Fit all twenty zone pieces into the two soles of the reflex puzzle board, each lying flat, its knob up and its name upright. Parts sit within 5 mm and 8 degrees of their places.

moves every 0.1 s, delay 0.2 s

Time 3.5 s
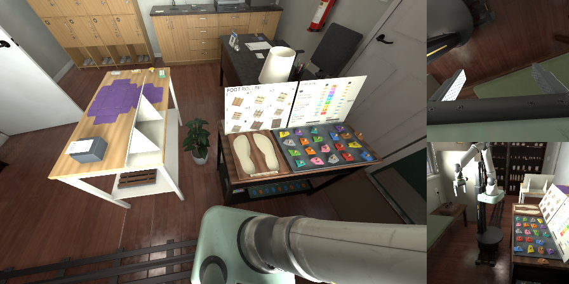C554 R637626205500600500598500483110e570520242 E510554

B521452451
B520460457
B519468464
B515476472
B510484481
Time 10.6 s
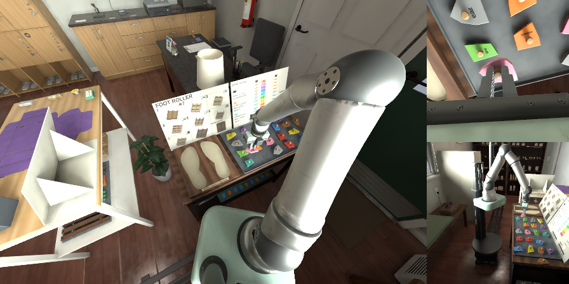C554 R552662360500600500598500522011e559532304 E510554

R441500505500499500500
R441500505
R440500505
R440500505
R441500505500499501500
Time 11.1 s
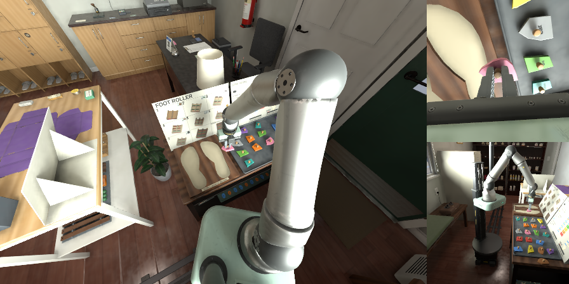C554 R518662363501600500597499523011e543533309 E510554

R441500504
R440500504
R441501504
R447502504
R455503504
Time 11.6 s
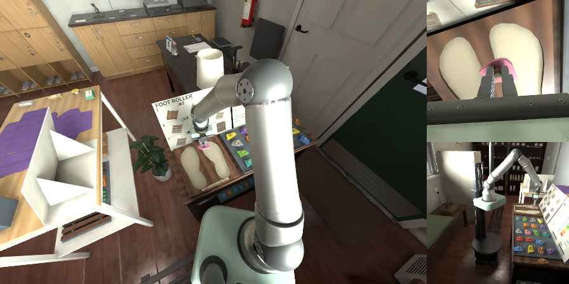C554 R485662366500600500597500523011e527539314 E510554

R469506503
R483508502
R493505501
hold
hold
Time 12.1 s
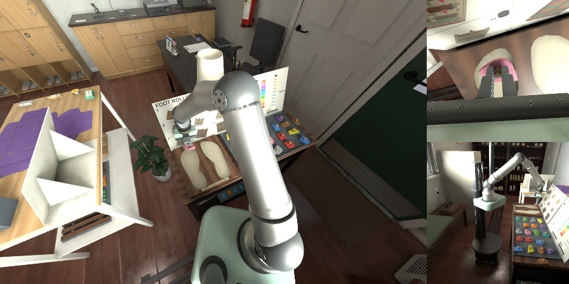C554 R467665367500600500597500523011e515547318 E510554

hold
R501507501501499500500
R501513501502499500500
R501515501
R501514501
R500512501
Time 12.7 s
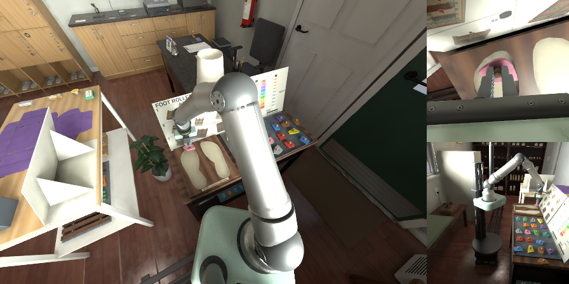C554 R467668368500600501597500524011e513548319 E510554

R500509500
R500507502
R500507503
R500504503
R500501501
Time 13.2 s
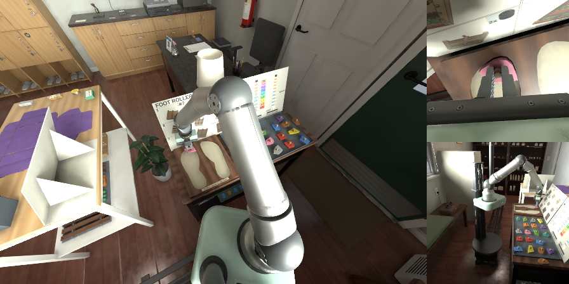C554 R467674368500600502597500524011e512551321 E510554

hold
hold
R500501500500500500514
hold
hold
hold
